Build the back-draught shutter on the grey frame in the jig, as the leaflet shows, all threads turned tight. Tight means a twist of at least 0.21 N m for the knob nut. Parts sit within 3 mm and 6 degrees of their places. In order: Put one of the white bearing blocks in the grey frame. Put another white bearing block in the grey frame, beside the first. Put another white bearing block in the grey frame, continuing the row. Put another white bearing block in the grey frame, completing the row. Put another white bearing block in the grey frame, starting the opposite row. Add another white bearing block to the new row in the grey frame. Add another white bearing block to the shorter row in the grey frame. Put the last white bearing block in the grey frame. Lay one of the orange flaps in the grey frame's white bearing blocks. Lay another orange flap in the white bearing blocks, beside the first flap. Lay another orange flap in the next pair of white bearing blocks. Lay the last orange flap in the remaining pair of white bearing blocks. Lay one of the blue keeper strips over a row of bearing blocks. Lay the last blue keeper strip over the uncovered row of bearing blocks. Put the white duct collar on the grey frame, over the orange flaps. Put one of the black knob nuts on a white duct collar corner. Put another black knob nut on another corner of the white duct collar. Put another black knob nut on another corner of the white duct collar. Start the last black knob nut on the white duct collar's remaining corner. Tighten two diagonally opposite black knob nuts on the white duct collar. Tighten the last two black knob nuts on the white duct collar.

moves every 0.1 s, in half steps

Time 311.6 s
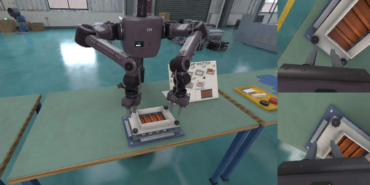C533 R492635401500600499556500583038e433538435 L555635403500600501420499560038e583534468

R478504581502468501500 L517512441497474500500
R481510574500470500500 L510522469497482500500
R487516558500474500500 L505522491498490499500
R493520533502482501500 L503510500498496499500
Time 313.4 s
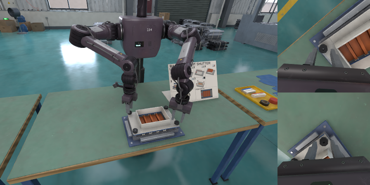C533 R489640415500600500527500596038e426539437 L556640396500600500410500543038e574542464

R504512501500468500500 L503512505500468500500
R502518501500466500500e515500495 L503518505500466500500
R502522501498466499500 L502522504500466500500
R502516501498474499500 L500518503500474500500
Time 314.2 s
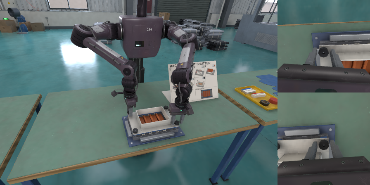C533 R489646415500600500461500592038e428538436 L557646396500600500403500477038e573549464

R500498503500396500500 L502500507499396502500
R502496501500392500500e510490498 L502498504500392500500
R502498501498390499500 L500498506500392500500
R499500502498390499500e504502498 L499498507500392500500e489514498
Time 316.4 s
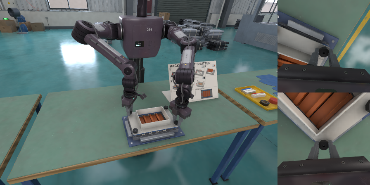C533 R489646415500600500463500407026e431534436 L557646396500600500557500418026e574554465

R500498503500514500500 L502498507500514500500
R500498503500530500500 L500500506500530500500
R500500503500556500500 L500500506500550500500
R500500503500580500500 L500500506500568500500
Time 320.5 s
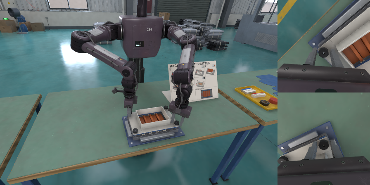C533 R489646415501600500497500600038e425546437 L557646396500600500409499542038e573551464

R500498503500392500500e515476495 L502498507498390499500
R502498501499392502500 L500498506498390499500
R502498501497390500500 L500500506500392500500e484512500
R500498503500390500500 L500498506500392500500
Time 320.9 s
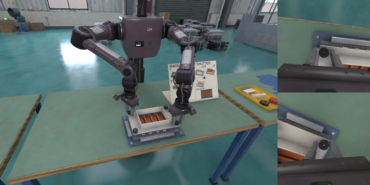C533 R489646415500600500424500564038e427541436 L557647396500600500408500461038e574554465

R500498503500392500500e520476496 L499496504500392500500e486502498
R502498501500392500500 L500498506500392500500
R500498503500392500500 L502498507500392500500e490502499
R500498503500392500500e510490498 L502498507500390500500
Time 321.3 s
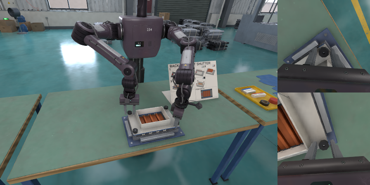C533 R489646415500600500401500487038e430535436 L557646396500600500467500406038e573554465

R500498503498390499500 L503498505500390500500e489500501
R500500503498390499500e504506498 L499500507500392500500
R502498501500392500500 L500498506498392499500e493502499
R500498500500392500500e504506498 L500498506500392500500
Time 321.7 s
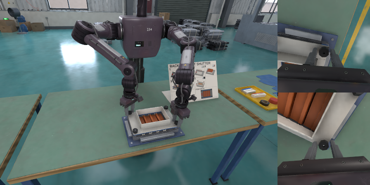C533 R489646415500600500443500418038e431534436 L557646396500600500547500412038e574554465

R502498501500390500500 L503498505500390500500e487504500
R500498503500392500500e504504498 L502498507500390500500e490500499
R502498504498392499500 L502498507500392500500e490500499
R499498504500392500500e501506498 L500498506499392502500
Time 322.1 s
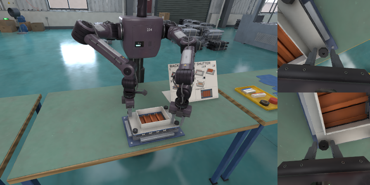C533 R489646415501600500522500403038e431534436 L557646396500600500597500476038e573554465

R500498503500390500500 L499498507499390502500e493506499
R500500503500400500500 L502498507500400500500e489500498
R502498501498420499500 L500498506500420500500
R500498503500448500500 L500498506500448500500
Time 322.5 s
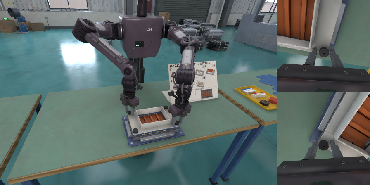C533 R489646415501600500579500438038e432532436 L557646396500600500590500543038e574554465

R502496501499476502500 L502498507500476500500
hold
R500500503
hold
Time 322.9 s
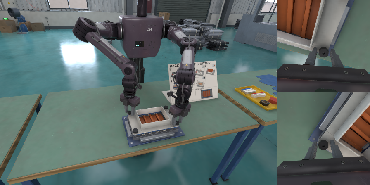C533 R489646415500600500582500443038e433531436 L557646396500600500588500548038e574555465

hold
R500498503500500500462 L500498506500500500462
hold
hold
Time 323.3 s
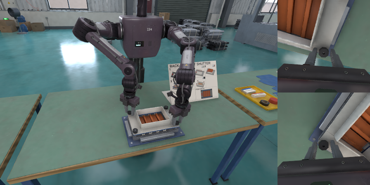C533 R489646415500600500582500443038e433531436 L557646396500600500588500548038e574555465

hold
hold
hold
R502498501500506500500 L500498506500506500500
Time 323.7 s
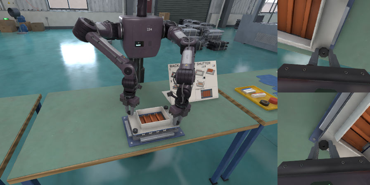C533 R489646415500600500582500443026e433531436 L557646396500600500588500547026e574555465

R502498501500528500500 L500498506500528500500
R502498501500554500500 L500498506500554500500
R502498501500582500500 L500498506500580500500
R502498501500600500500 L500498506500600500500
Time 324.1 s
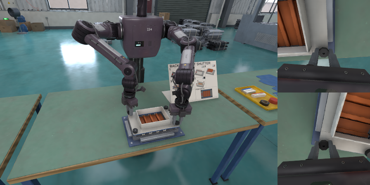C533 R489646415500600500546500411026e431534436 L557646396500600500600500501026e574553465

R502498501500608500500 L500498506500608500500e491480495
R502498501500608500500 L500498506500610500500
R502498501500608500500 L500498506500608500500
R500498503500610500500 L500498506500608500500
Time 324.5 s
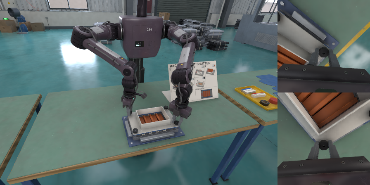C533 R489646415500600500465500406026e428540436 L557646396500600500568500427026e574548464

R500498503500610500500e494520500 L500498506500608500500
R500498503500608500500 L500498506500608500500e489496498
R500498503500608500500 L500498506500610500500e492512501
R502498504500610500500 L500498506500610500500
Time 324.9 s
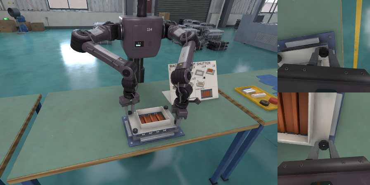C533 R489646415500600500407500463026e426545437 L557646396500600500491500400026e574546464

R502498504500610500500 L500498506500608500500e490506497
R502498504500608500500 L500498506500608500500e490512499
R502498504500608500500 L500498506500608500500e489510498
R502498504500610500500 L500498506500610500500e489508498
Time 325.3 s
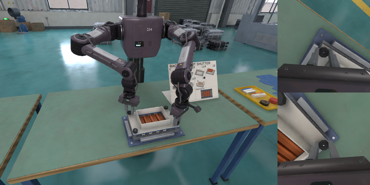C533 R489646415500600500410500544026e424549438 L557646396500600500420500439026e574546464

R503498503500610500500 L500498506500610500500e489508498
R503498503500608500500 L500498506500608500500e489508498
R503498503500608500500e506506500 L500498506500608500500e490508499
R503498503500610500500e508498497 L500498506500610500500
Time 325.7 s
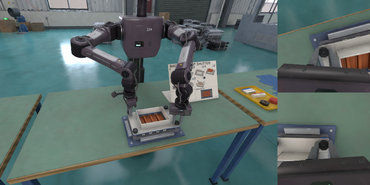C533 R489646415500600500462500593026e423552438 L557646396500600500400500508026e574546464

R503498503500610500500 L500498506500610500500e489504498
R503498503501608498500e507498498 L500498506500610500500e491512498
R503498503501608498500 L500498506500608500500e490510499
R503498503500608500500e506504500 L500498506500608500500e490508499
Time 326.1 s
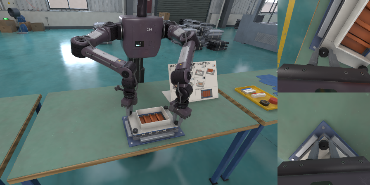C533 R489646415500600500552500585026e423552438 L557647396500600500447500585026e573546464

R503498503500610500500e507498498 L500498506500610500500e490504499
R503498503501608498500 L500498506500606500500
R503498503500590500500 L500498506500590500500
R502498501500568500500e503508500 L500498506500568500500
